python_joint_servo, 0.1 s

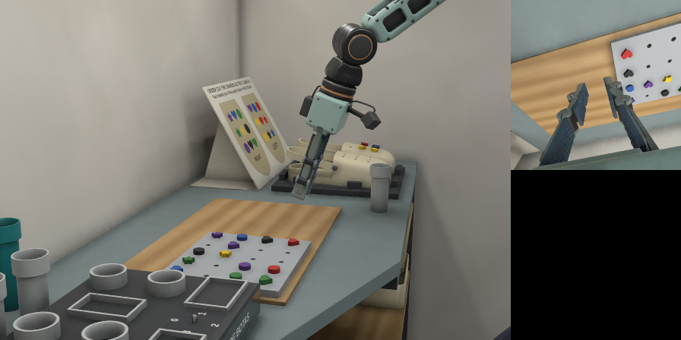R joints 7 9 24 118 -15 37 28, 493 98 116, 32 -1 -95, 1 100 -1, 30. Torso joints 234. Base. Camera 258 1241 401, 27 -94 -21, -96 -28 0
arm.servo_j([0.117, 0.153, 0.412, 2.061, -0.268, 0.648, 0.486])
arm.gripper.move(0.030)
torso.move(0.234)
base.move(0.000, 0.000, 0.000)

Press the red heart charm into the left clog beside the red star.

arm.servo_j([0.002, 0.229, 0.411, 2.031, -0.373, 0.629, 0.672])
